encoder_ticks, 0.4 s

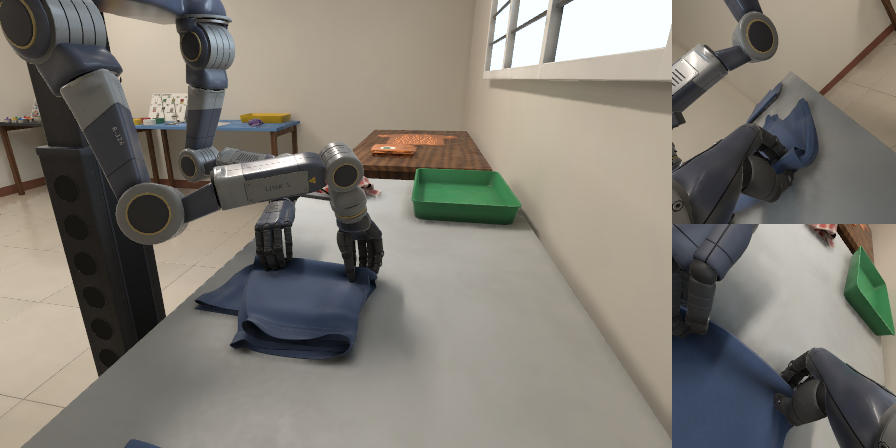R joints 6 30 -35 71 32 -81 -61, 493 -45 18, 10 -28 -95, 9 96 -27, 5, tips 16 39 122, 22 59 125, 4 59 125, -13 57 122, -28 57 110. L joints -16 -11 -1 99 54 -67 -86, 314 -30 19, 16 -31 -94, -1 95 -32, 6, tips 15 -39 122, 21 -60 125, 4 -60 125, -13 -57 122, -28 -58 109. Torso joints 621. Base. Camera 622 -732 386, -22 91 -35, 97 23 -1
2117,2395,1651,2860,2412,1131,1350,5,16,39,122,22,59,125,4,59,125,-13,57,122,-28,57,110,1863,1923,2035,3172,2658,1289,1064,6,15,-39,122,21,-60,125,4,-60,125,-13,-57,122,-28,-58,109,621,0,0,2048

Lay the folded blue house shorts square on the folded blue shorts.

2121,2397,1652,2870,2412,1118,1352,0,17,56,115,20,47,121,4,53,123,-13,54,122,-27,56,110,1860,1923,2031,3188,2643,1286,1081,0,18,-56,116,21,-49,121,5,-53,123,-12,-55,122,-28,-57,109,621,0,0,2048
